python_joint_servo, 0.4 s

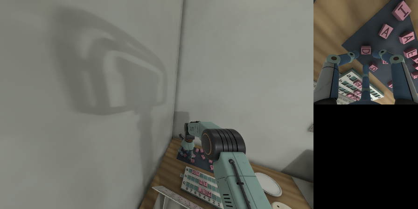R joints 6 50 68 1 53 92, 607 -64 41, 0 0 -100, -14 -99 0, 38, tips 0 -27 146, 24 14 146, -23 14 147. Torso joints 261. Base. Camera 65 203 742, 90 -7 -44, -7 -100 0
arm.servo_j([0.100, 0.875, 1.185, 0.017, 0.934, 1.600])
arm.gripper.move(0.038)
arm.move_thumb(0.000, -0.027, 0.146)
arm.move_index(0.024, 0.014, 0.146)
arm.move_middle(-0.023, 0.014, 0.147)
torso.move(0.261)
base.move(0.000, 0.000, 0.000)

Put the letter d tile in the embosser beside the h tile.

arm.servo_j([0.100, 0.897, 1.185, 0.017, 0.911, 1.598])
arm.move_thumb(0.000, -0.026, 0.146)
arm.move_index(0.023, 0.014, 0.146)
